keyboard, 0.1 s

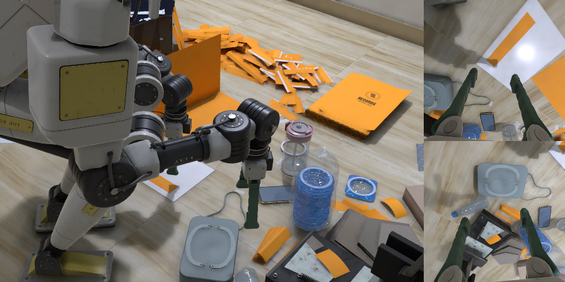R 117 923 953, -1 100 0, -9 0 100, 124. L -73 1064 1279, 0 100 0, 14 0 99, 83. Camera 1177, 2 61 79, 100 -3 0

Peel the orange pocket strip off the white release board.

R> f8 L> d1 f8
